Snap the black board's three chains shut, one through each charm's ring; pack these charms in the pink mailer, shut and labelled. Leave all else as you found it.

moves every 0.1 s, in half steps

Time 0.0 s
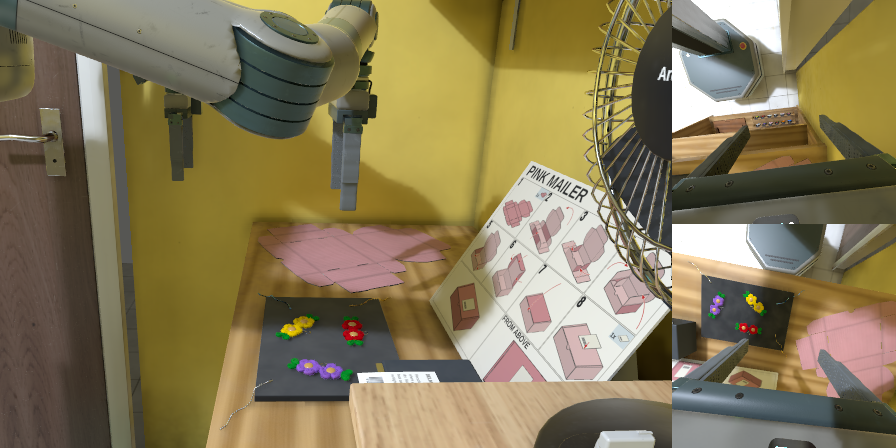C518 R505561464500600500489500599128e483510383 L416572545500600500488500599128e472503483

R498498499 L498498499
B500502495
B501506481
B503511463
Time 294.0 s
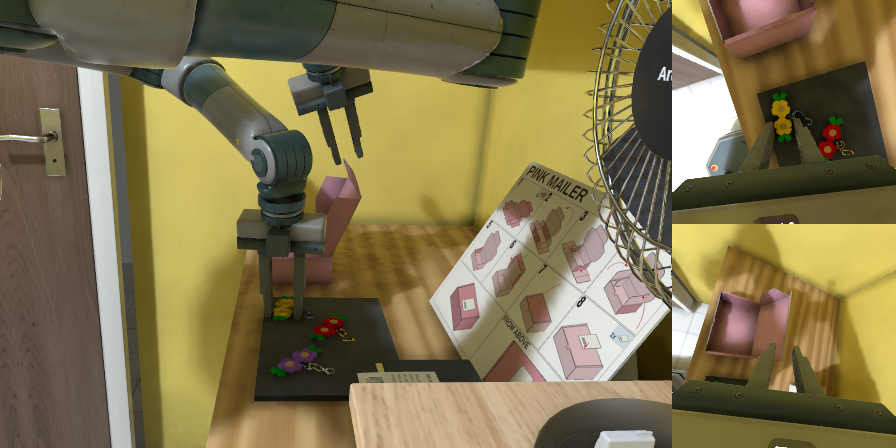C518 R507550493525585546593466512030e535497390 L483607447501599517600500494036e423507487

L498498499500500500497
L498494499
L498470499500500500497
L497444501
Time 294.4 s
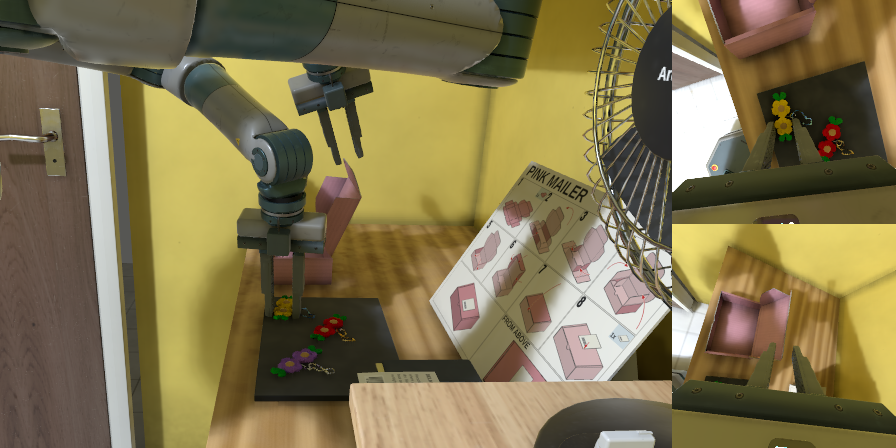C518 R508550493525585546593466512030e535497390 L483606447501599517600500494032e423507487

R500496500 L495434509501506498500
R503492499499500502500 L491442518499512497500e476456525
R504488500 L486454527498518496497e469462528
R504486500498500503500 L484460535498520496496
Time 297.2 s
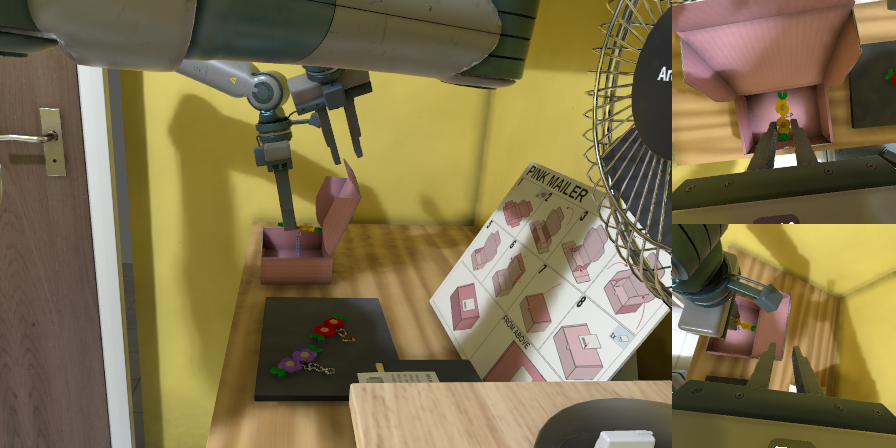C518 R507550493525585546593466512030e535498390 L480589507517599501512499401025e388494508

hold
R499498497
hold
hold
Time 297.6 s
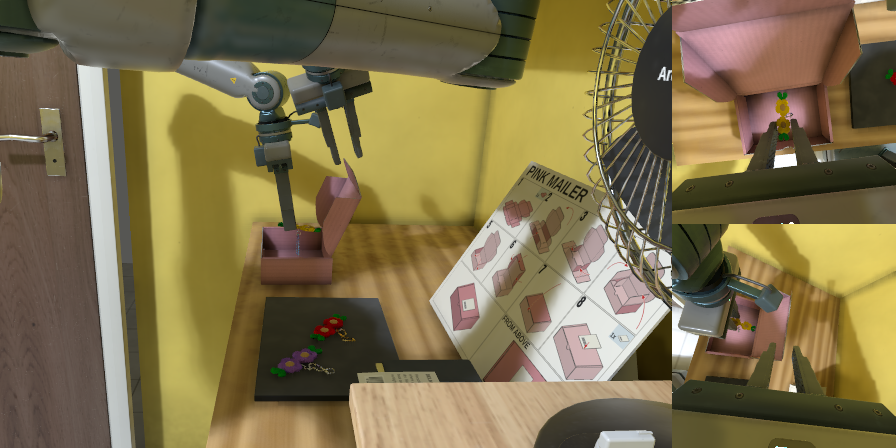C518 R507550493525585546593466512030e535498390 L480589507517599501512499401025e388494508

hold
hold
hold
L498532499e515516495
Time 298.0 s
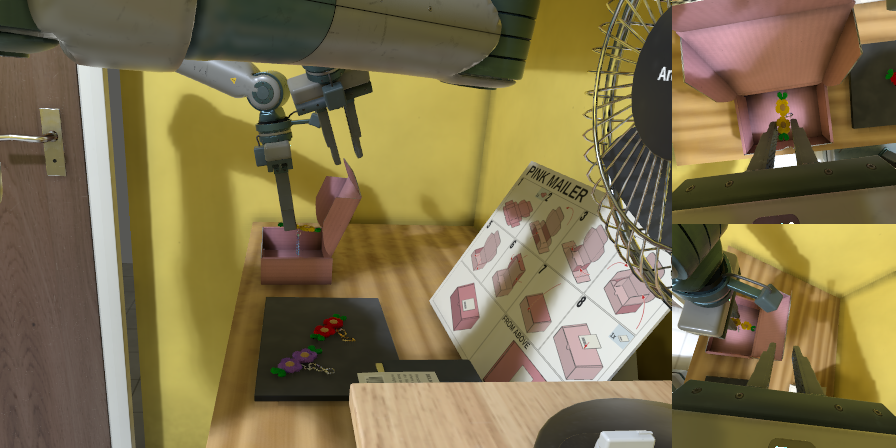C518 R507550493525585546593466512030e535498390 L480589507517599501512499401025e388494508

L498566499e519538493
L497590498
L498592496
L498574499
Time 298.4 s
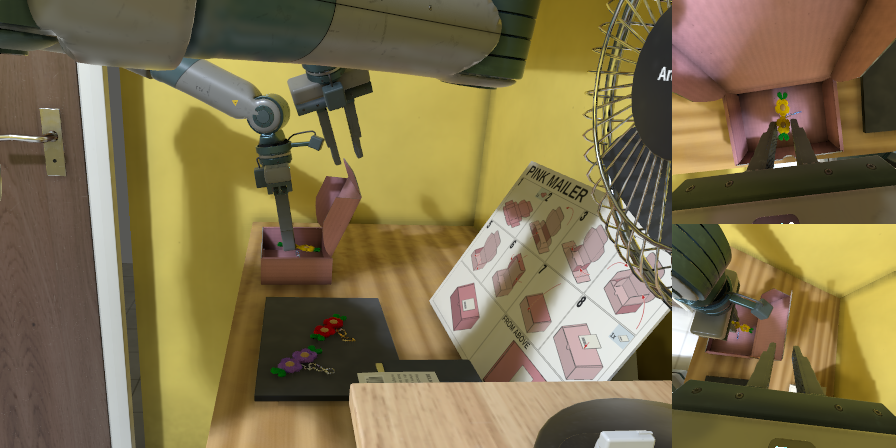C518 R507550493525585546593466512030e535498390 L480601507517599501512499401025e390500506

L499554497
L499530497
hold
hold
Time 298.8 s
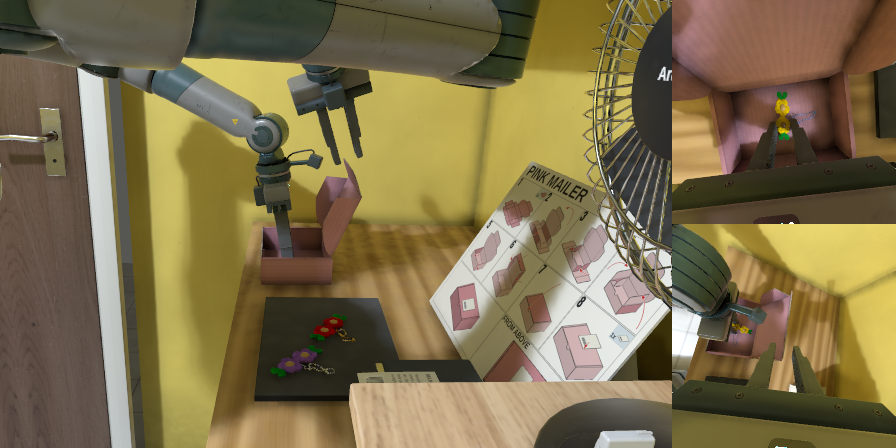C518 R507550493525585546593466512030e535498390 L480609507517598501512499401025e391505506

hold
hold
hold
hold
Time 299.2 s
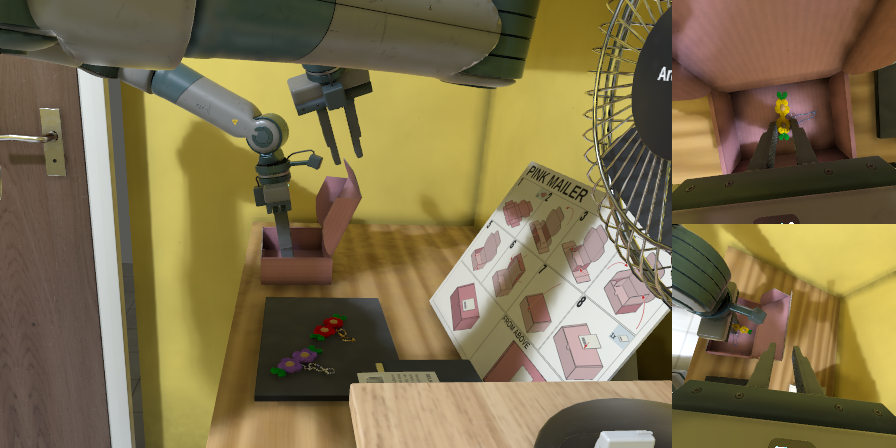C518 R507550493525585546593466512030e535498390 L480609507517598501512499401025e391505506

R501500498
hold
hold
hold
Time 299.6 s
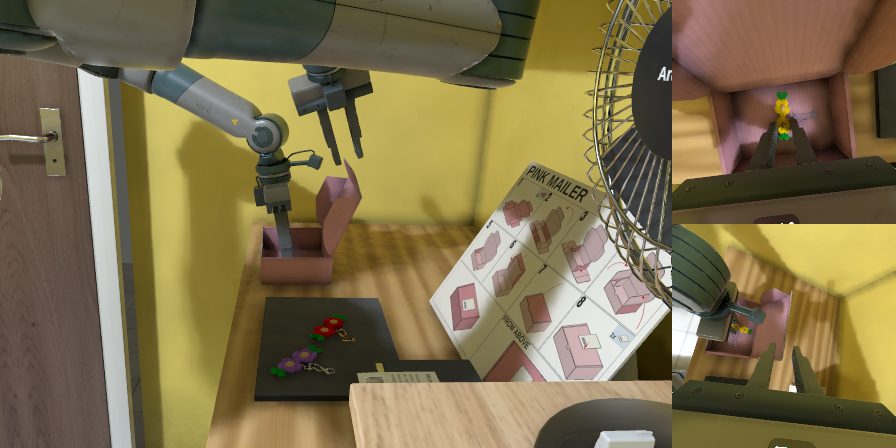C518 R507550493525585546593466512030e535498390 L480609507517599501512499401025e391505506

hold
L498498499500500500516
hold
hold
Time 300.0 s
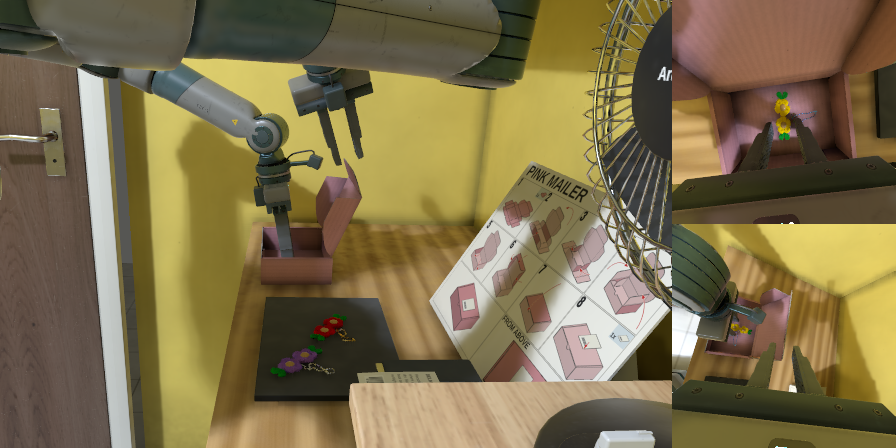C518 R508550493525585546593466512030e535498390 L480609507517599501512499401041e391505506

hold
L499494497
L499466497
L499430497
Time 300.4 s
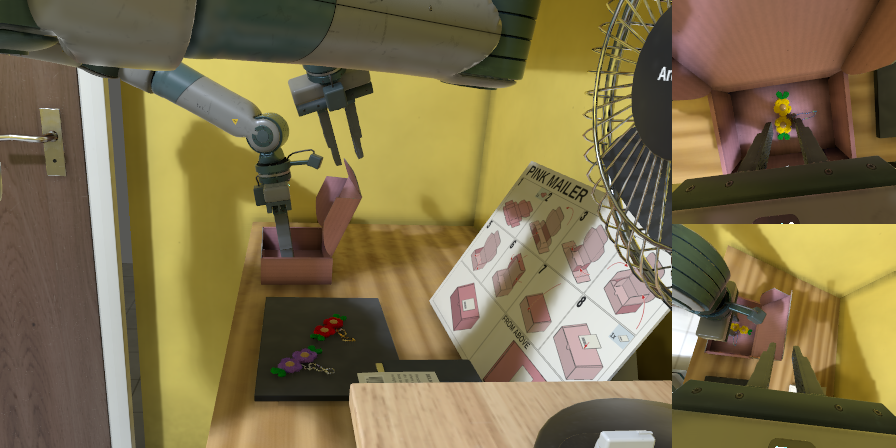C518 R508550493525585546593466512030e535498390 L480608507517599501512499401041e391504506

L498400499
L498392499
L498420499
L499456497
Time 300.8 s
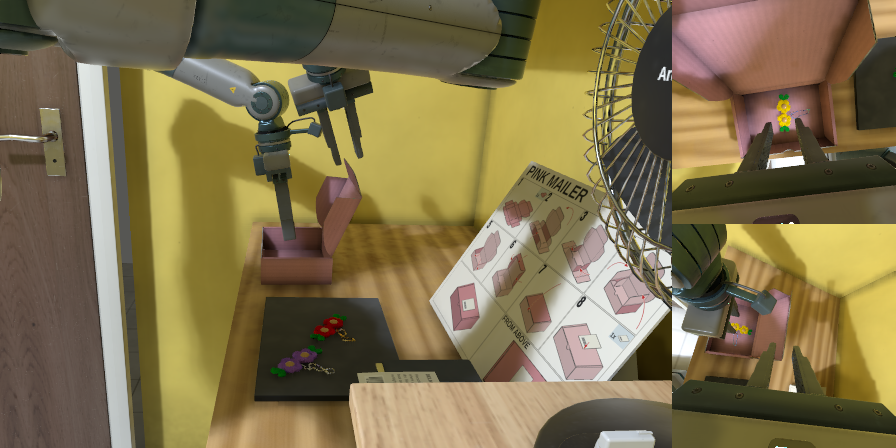C518 R507550493525585546593466512030e535498390 L480592507518598502512500401041e388495507

L499484497
hold
hold
hold
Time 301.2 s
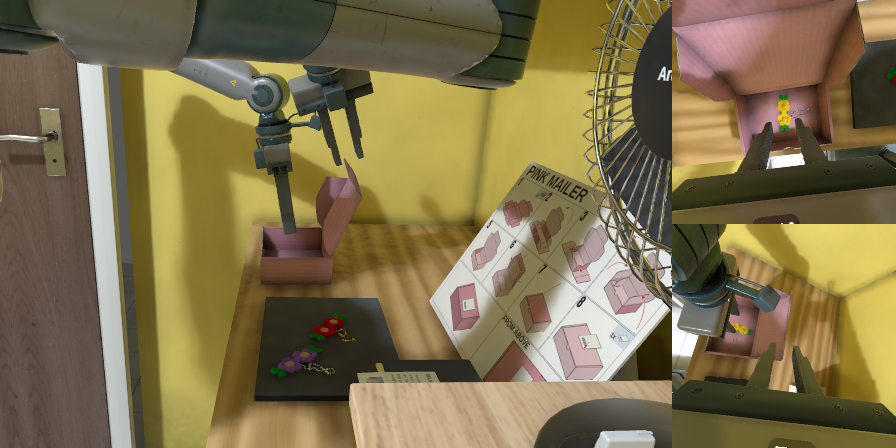C518 R508550493525585546593466512030e535498390 L480590507517599501512499401041e388494507

R514474497 L497502466503534499507
R527454498497500501500e502492497 L496506434505566499500e508502498
R531438500496500502500e504460498 L501510407506592501500
R521438504 L507510399508598502500
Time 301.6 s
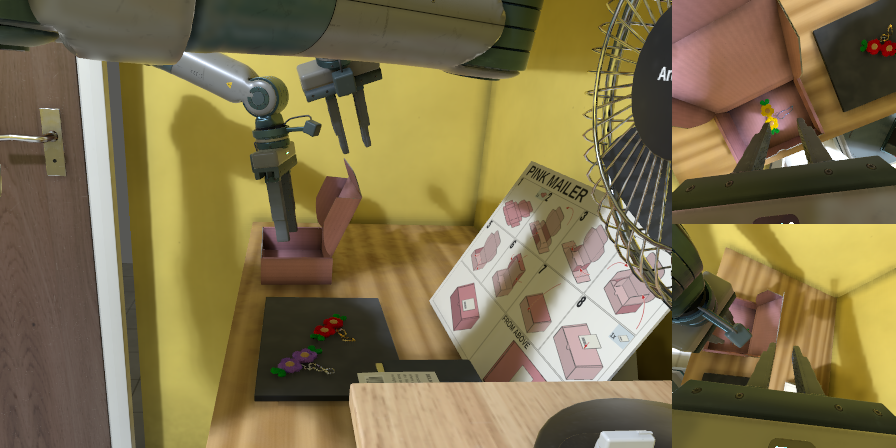C518 R511543494524586545594467512030e535495389 L480591497517599498475502403048e389494507

R512442507496500502500 L517512395507598504500
R502448508 L520512398506596506500
R495454509497500501500 L526512403504590505500
R493458508497500501500 L527512409502584504500
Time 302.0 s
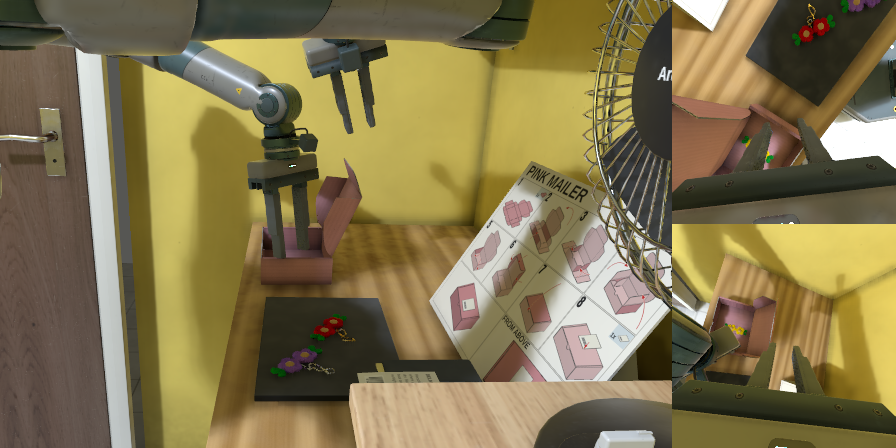C518 R512535495524587543594468513030e534488391 L484594480512599493428504431048e397496504

R491458506498502499500 L534512409502586504500
R488460504 L540514403501592505500
R486460503499502497500 L547514400500596504500e598522443
R486462501 L550514395497600505500
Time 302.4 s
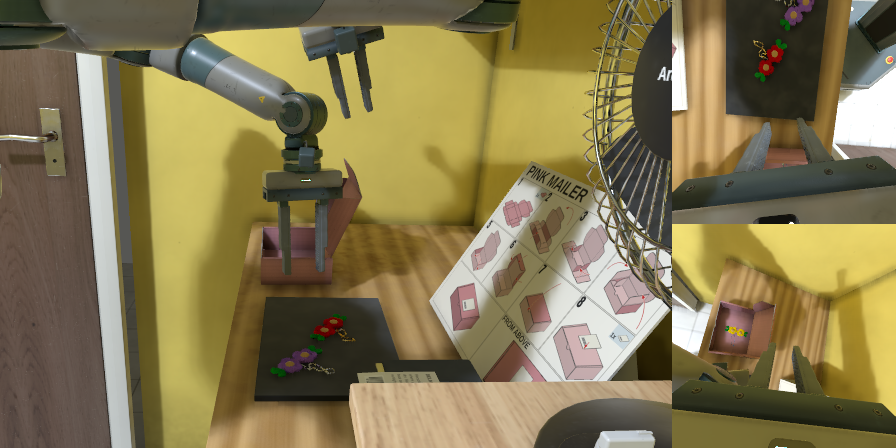C518 R510528497525587542594468512030e532484393 L491596464504599489403501477048e410499497

R486464496502500497500 L553510397495600504500
R485462491504500498500 L554508395493600503500
R484460483507498497500 L554506395492600502500
R487462478507498500500 L551506400492594502500
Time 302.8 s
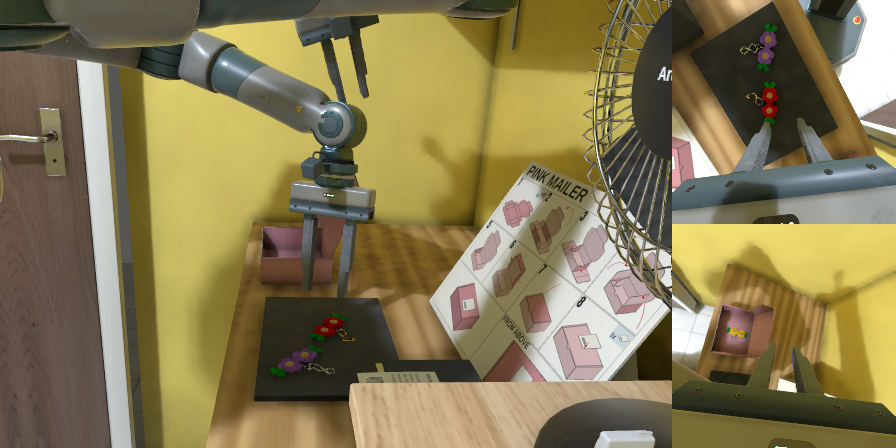C518 R508522495526586544593466512030e532481393 L500598447494599486406499535048e426503485

R491472480 L535502430493568500500
R495484490 L518500462
hold
L498498499500504500500
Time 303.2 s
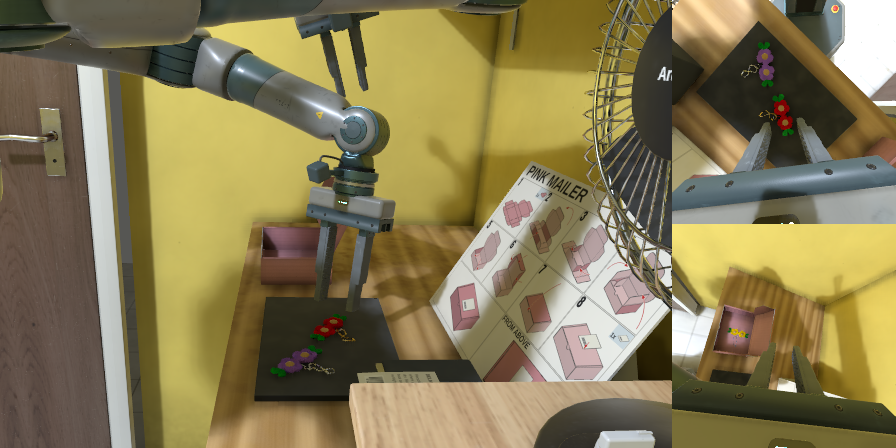C518 R508520493525585546593466512030e533479391 L504598440490598485416500555048e433506477

hold
L498498499500500500500
hold
hold
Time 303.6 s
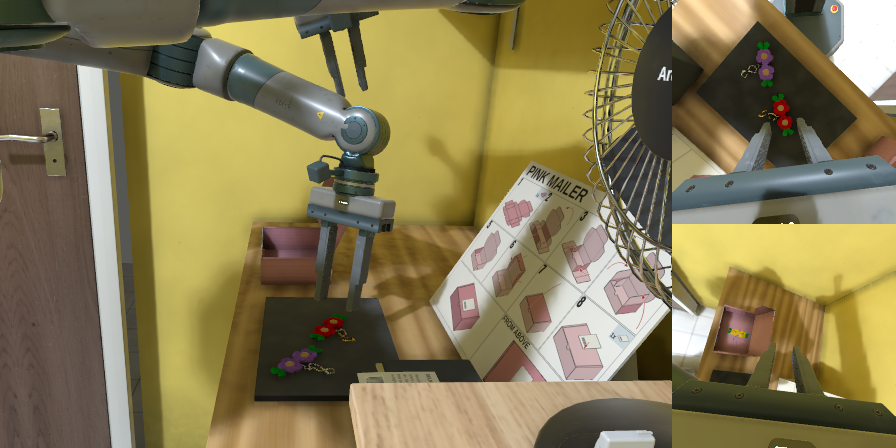C518 R508520493525585546593466512030e533479391 L504598440490598485417500555048e434506477

L497498501
R496498500 L496498502
hold
hold
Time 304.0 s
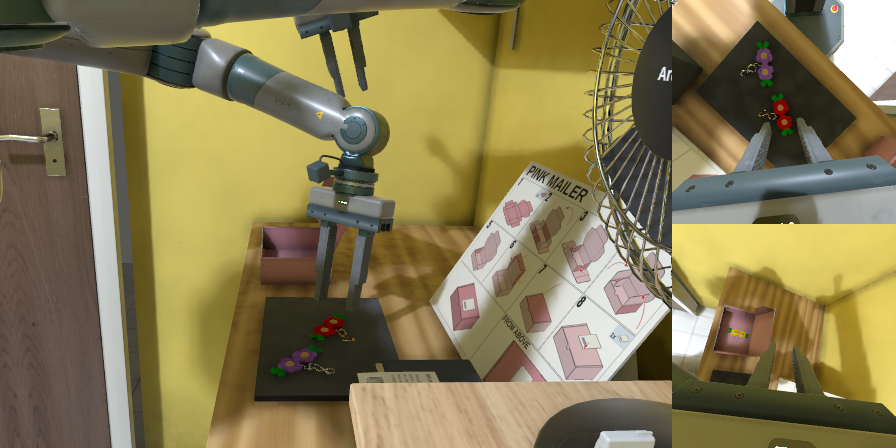C518 R507520493525585546593466512030e533479391 L504598440490598485417500555048e434506477

hold
L496520500500488500500
L496542500501478498500
L494554499503480499500
L495546497
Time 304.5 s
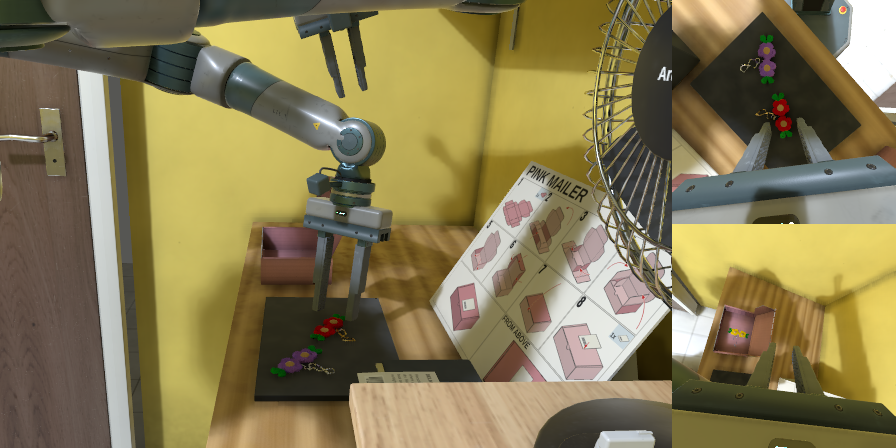C518 R507520493525585546593466512030e533479391 L504603441491598485413500549048e433510477

L498528496500496500500
R497496498
hold
hold
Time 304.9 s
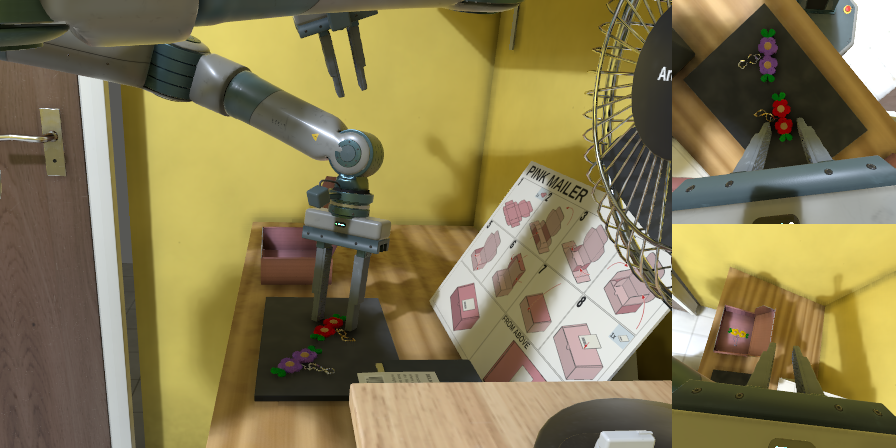C518 R507520493525585546593466512030e533479391 L504607440492598485411500546048e433512476

hold
L497500498500500500497
L497498498
L497498498500500500497
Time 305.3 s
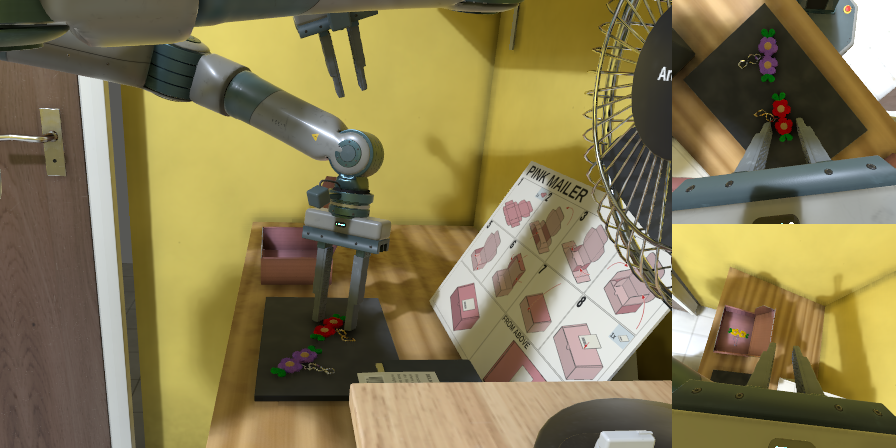C518 R507520493525585546593466512030e533479391 L504607440492599485411500546045e433512476

hold
L496498500500500500497
hold
L497498501500500500497
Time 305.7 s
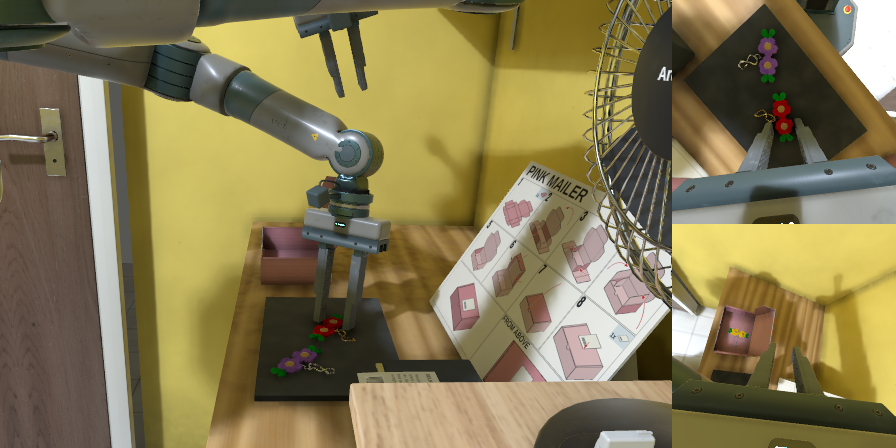C518 R507520493525585546593466512030e533479391 L504607440492599485411500546040e433511476

hold
L498498499500500500497
L498492499
L498468499500500500497
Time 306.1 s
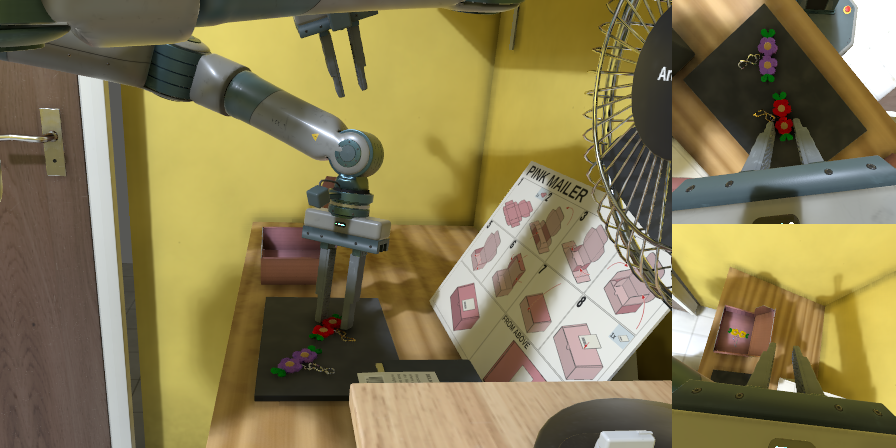C518 R507520493525585546593466512030e533479391 L504607440492598485411500546034e433511476

L497442501500498500500
R496498502 L491436506501490498500
R497496505498500499500 L486442515501482498497
R498496508 L482454522503474499500
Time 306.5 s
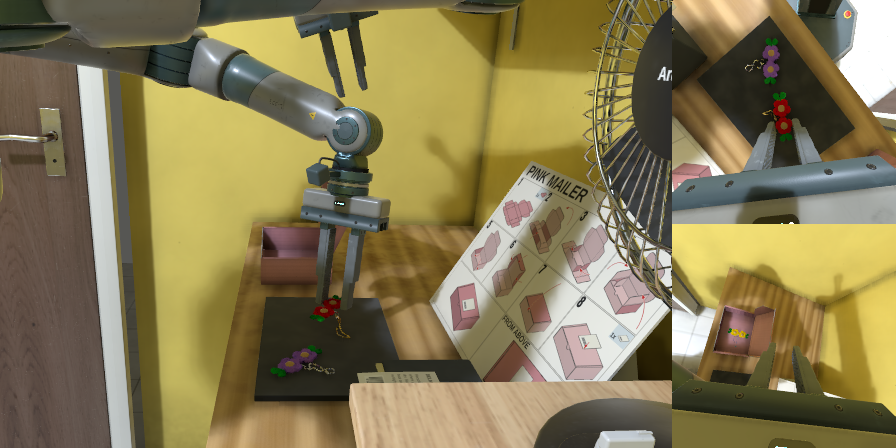C518 R507520494525585545593466512030e533479392 L503598441493599485409500542031e431505480

R497496510498502499500 L481460528503470499500
R497496510497502501500 L478464529503468499500
R498494508 L476464532504462498497e465466535
R498494508496500500500 L470466542504450498496e460462539
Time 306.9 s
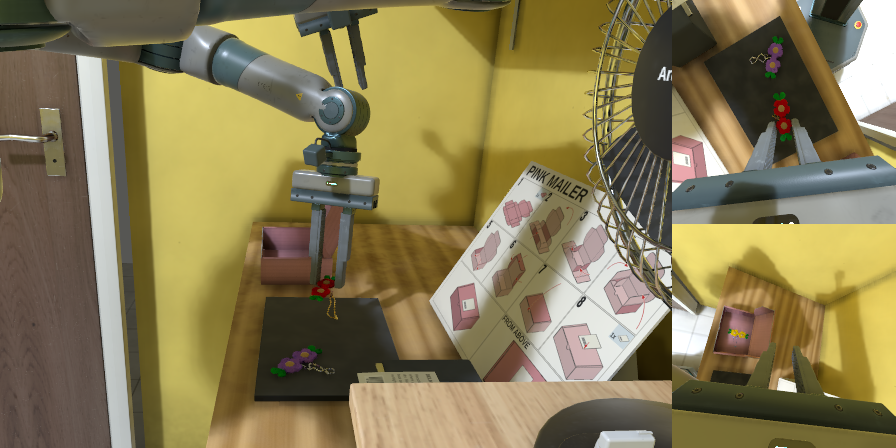C518 R507519495525586544594467512030e531478394 L500592446497599486403500524029e426500485

R499494509496500500500 L462468554505436499509e450462544
R498496508 L457474567505424499497
R496498507498502499500 L453480577505414499509
R495500504 L450486582503408499500
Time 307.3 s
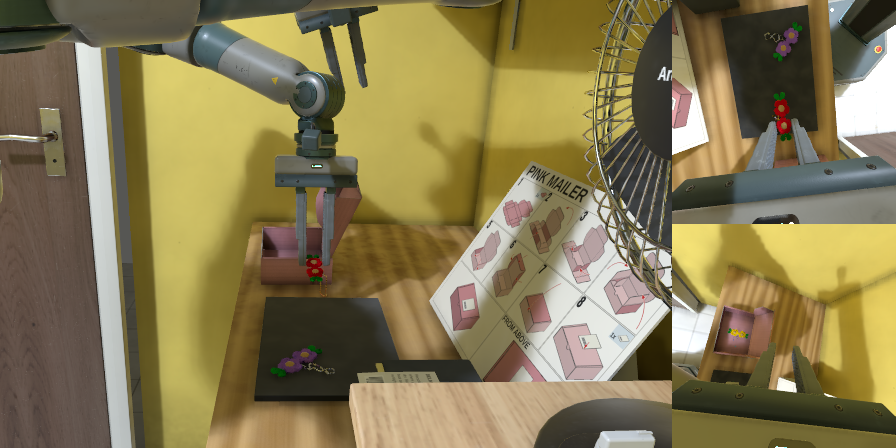C518 R508519497525587542594467512030e529478396 L494587457503599489401501483027e416493493

R496502500 L452488583501404498509
R496502495501500498500 L453490586501404498500
R495504492 L456494583501406498500
R498504492503498499500 L459498576499420497500
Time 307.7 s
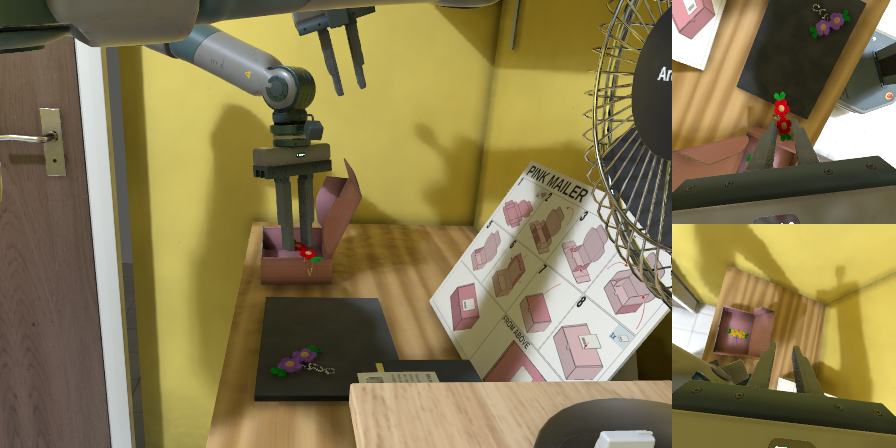C518 R507519497526587542593466512030e529478396 L486586471509599493425502433027e403490501

R498502492 L466500564499436497500
R498500492503500499500 L474502554499448497500e465496516
R497500493503500499500 L480504549499454497500
R498500492 L484506549499454497500
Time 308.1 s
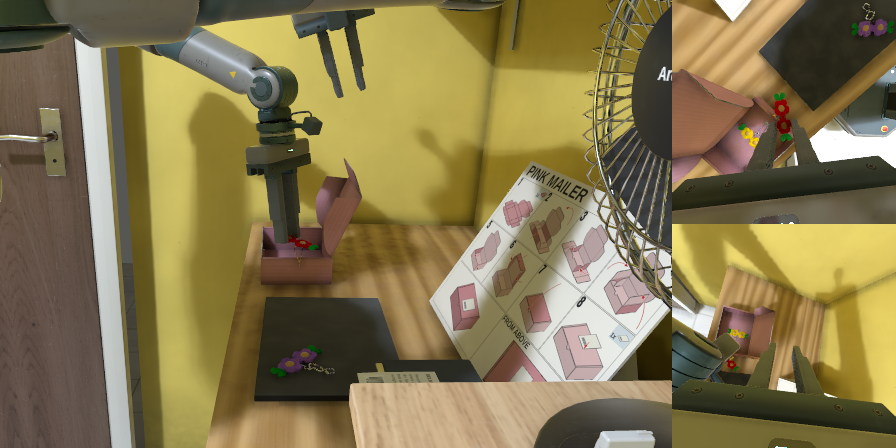C518 R507520496526586543593466512030e530479395 L481586481512599496450503414027e396489505

R499498490 L488508554498448496500
R499496486503498502500 L498506564496438495500
R500494484 L507504570494432494500
R502496485503498502500 L510502553494448494500
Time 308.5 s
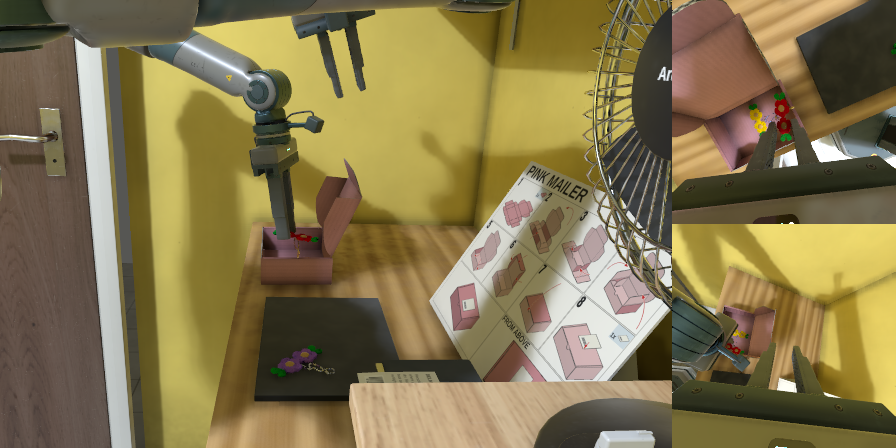C518 R507520494526586545593466512030e532479392 L480588492516599499485501401027e391491506

R501496491 L507500527498470496500
hold
hold
hold
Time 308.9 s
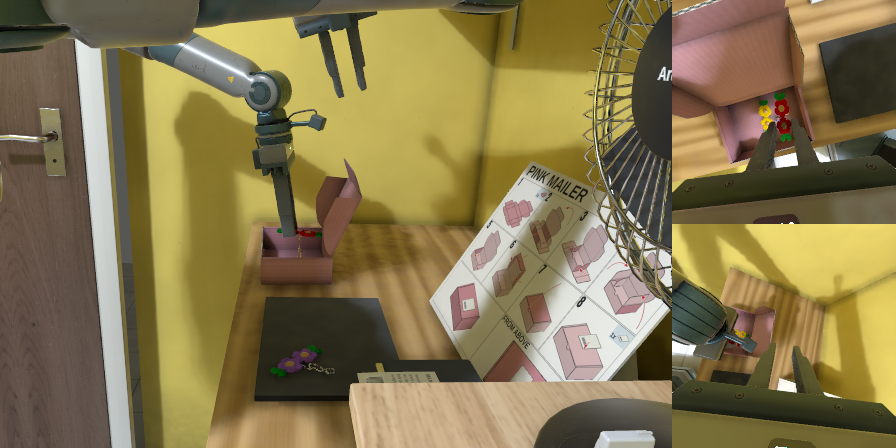C518 R507520494525585546593466512030e533479391 L481588496517599500498500400027e390491507

hold
hold
hold
R500498496 L500498496
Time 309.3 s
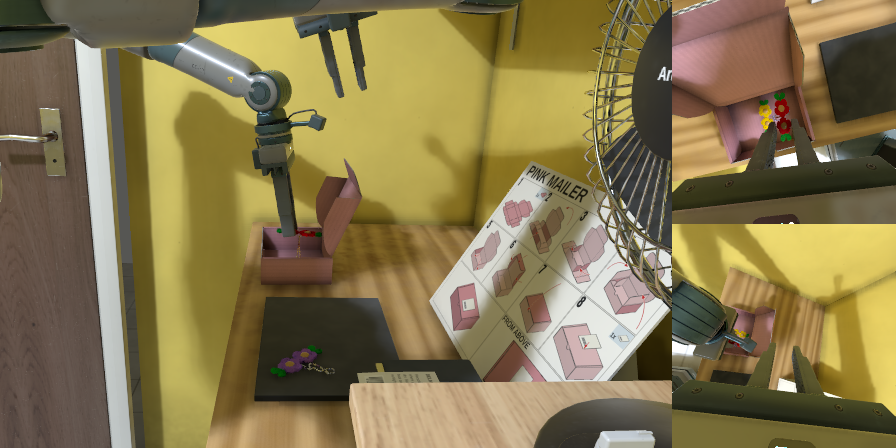C518 R507520494525585546593466512030e533479391 L481588496517599500498500400027e390491507

hold
hold
hold
hold
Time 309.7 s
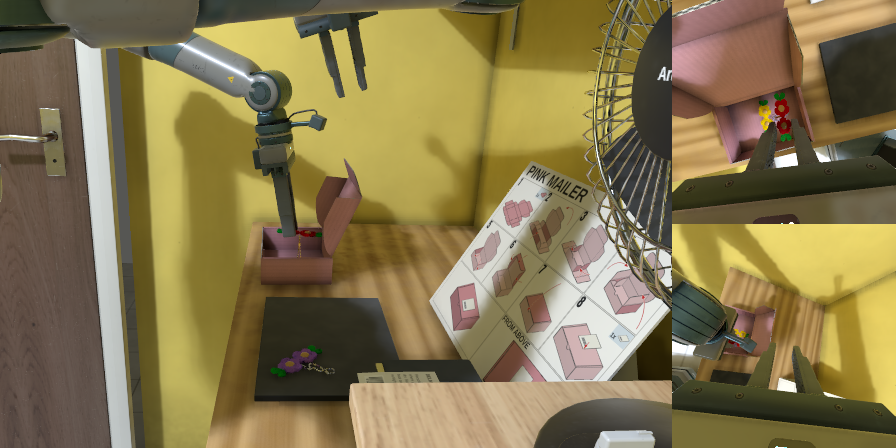C518 R507520493525585546593466512030e533479391 L481588496517599500498500400027e391491507

hold
hold
hold
hold
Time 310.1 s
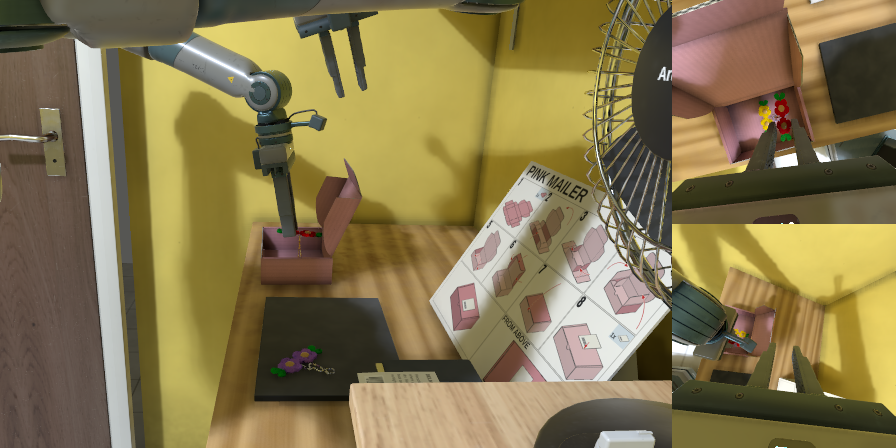C518 R507520493525585546593466512030e533479391 L481588496517599500498500400027e391491507

hold
L498532499
L498566499
L498592499
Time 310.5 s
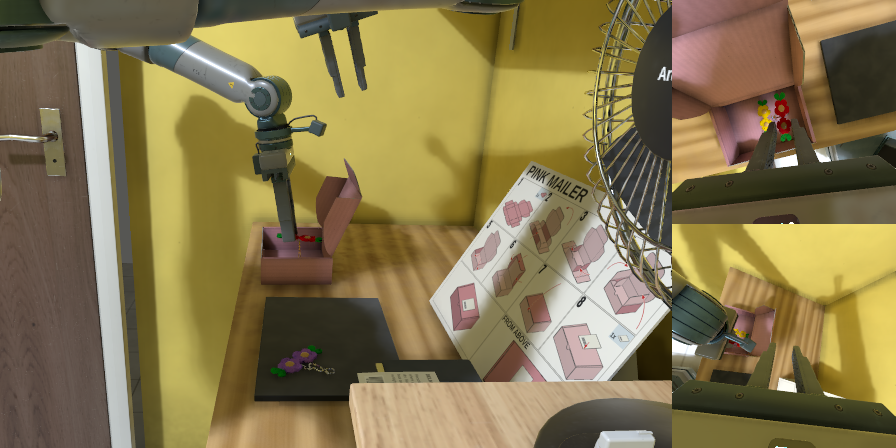C518 R507520493525585546593466512030e533479391 L481593496517599500498500400027e391494506

L501590498e518558490
L499574497e518546490
L499552497
L498530499
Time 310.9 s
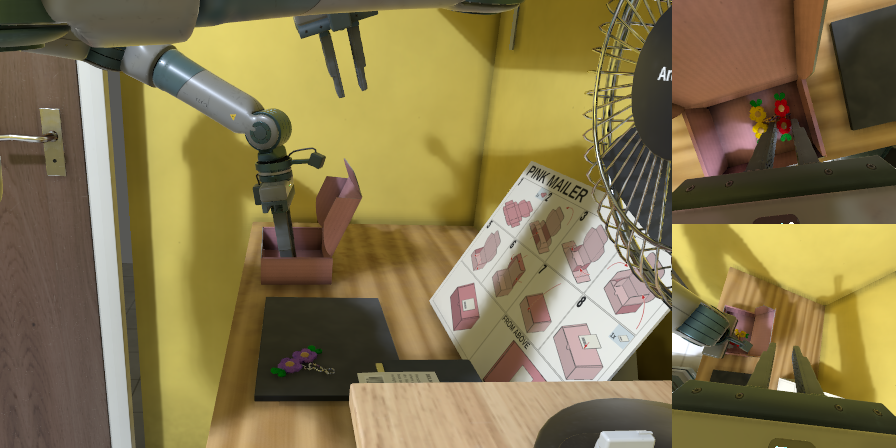C518 R507520494525585546593466512030e533479391 L481605496517599500498500400027e394502505

hold
hold
hold
hold
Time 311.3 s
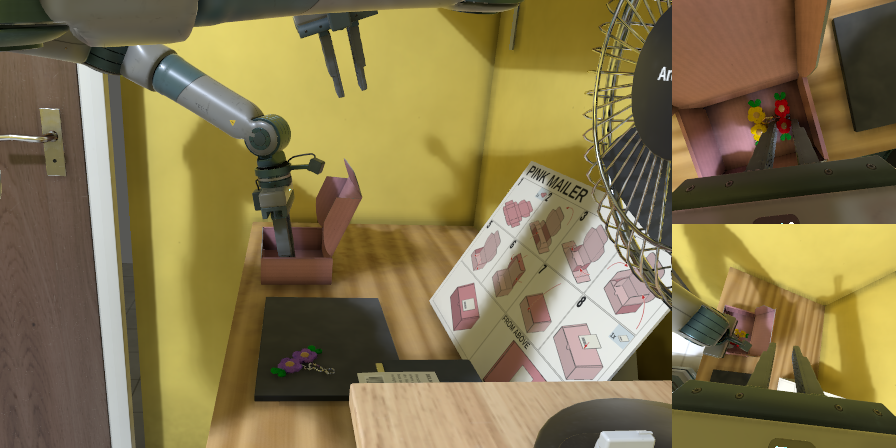C518 R507520493525585546593466512030e533479391 L482608496517598500498500400027e394503505

L498500499500500500514
hold
hold
L499496497
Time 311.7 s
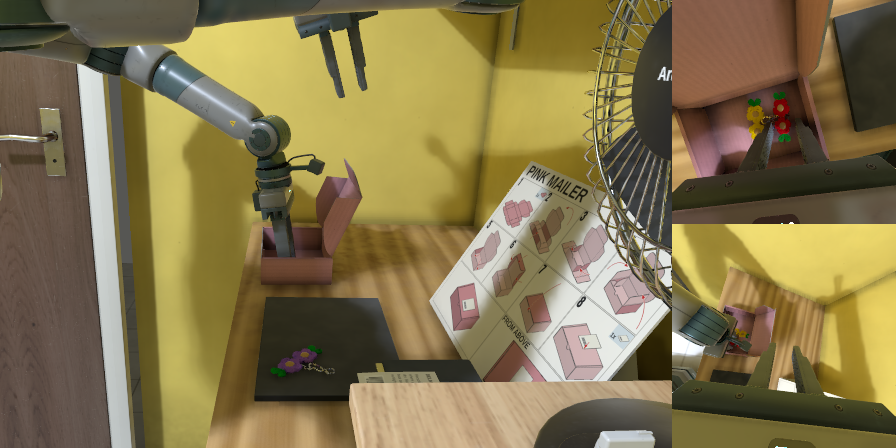C518 R507520493525585546593466512030e533479391 L481608496517599500498500400041e394503505

L499480497
L499446497
L499414497
L499394497
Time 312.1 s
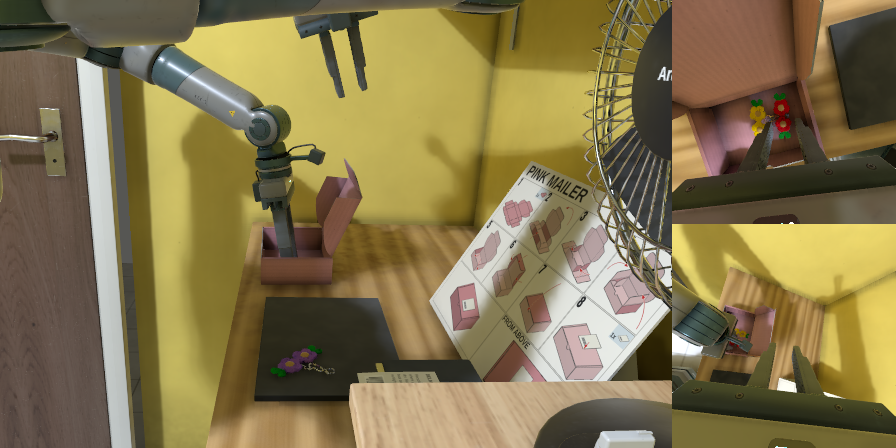C518 R507520493525585546593466512030e533479391 L482602496518598500498500400041e393499506

L497404498
L497438498
hold
hold
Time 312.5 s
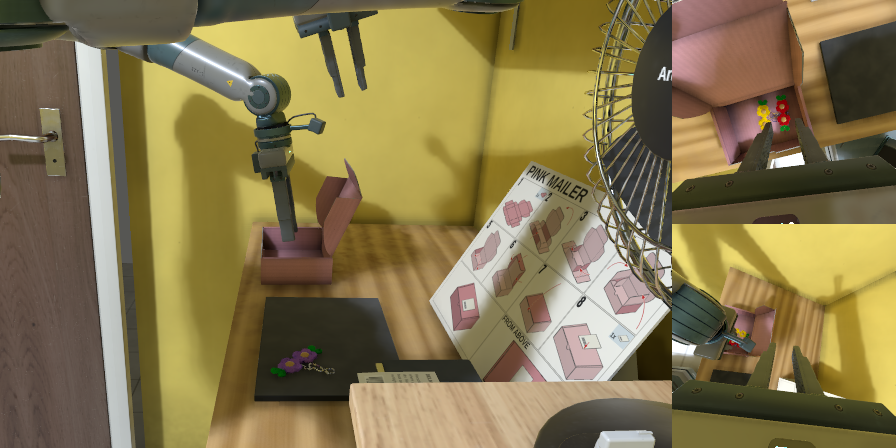C518 R507520493525585546593466512030e533479391 L481590496518598500498500400041e391492507

hold
hold
R497502501501502498500 L506502459502530504507
R495506504499502497500 L512506418506560506500e548502482
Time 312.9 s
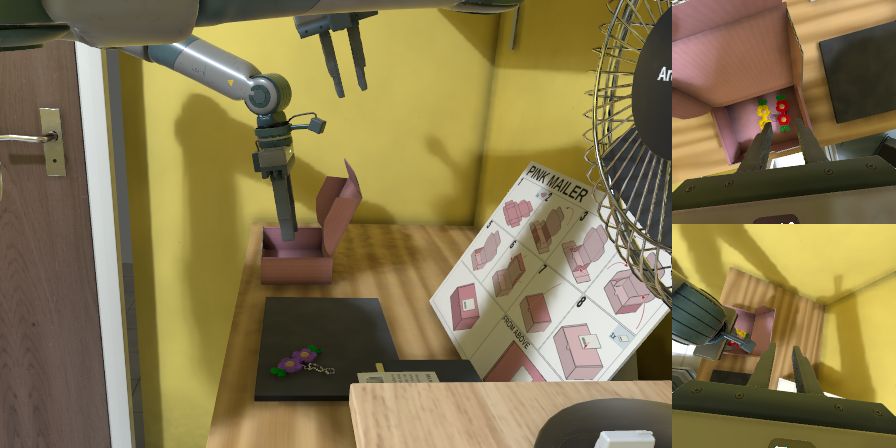C518 R507520494525585546593466512030e533479391 L481590495517599499495500400048e391492506

R496510507 L516510388506582509500e565500474
R497508505499500497500 L518510382506588509500
R496504502 L518510382505588508500
R496502502 L518510382505590508500
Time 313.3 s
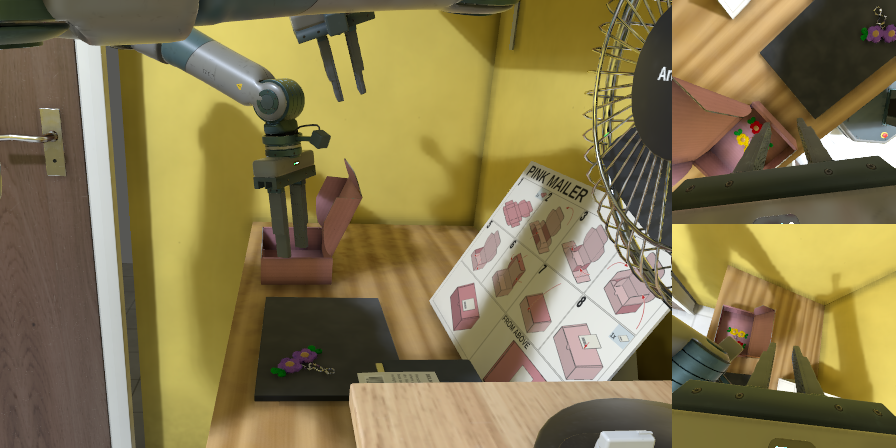C518 R507522495527585545593465511030e532480393 L485592476511599496448503415048e402492502

L517510379503590507500
R497500501 L518510378500592507500
L519510376499592506500
L518512378497594505500
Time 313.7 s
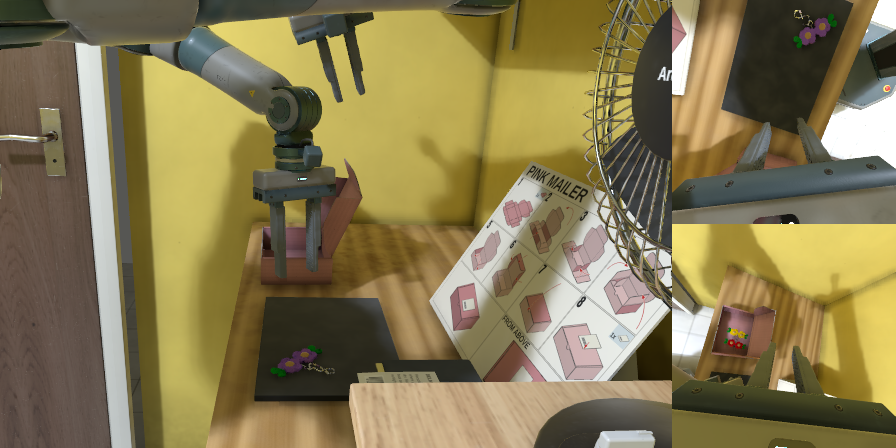C518 R507522495527585545593465512030e532480393 L488594456504600493412500453048e414494495

R498496496 L516512377495594504500
R499496495 L516512377493594503500e570524442
R500492493 L516510377492594502500e572528436
R500490493 L518510378490594501500e568528434
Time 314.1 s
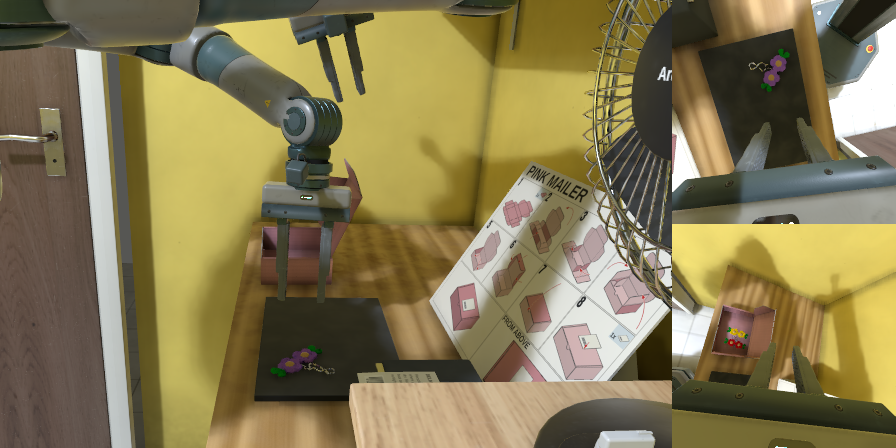C518 R507522495527585545593465512030e532480393 L491596438498600490400498500048e426498485

R501488491502500501500 L518512378488592500500
R501488491502500504500 L517512384488588500500
R502488492 L510506417491562499500
R500492496 L505502454
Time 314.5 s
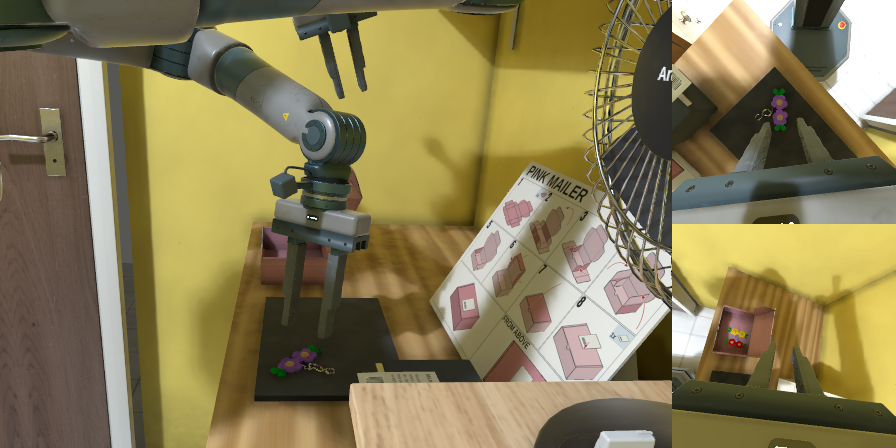C518 R507520493526585546593466511030e533480392 L494598416490599487416499554048e437503474

hold
L497498498498502499500
L497498501
hold
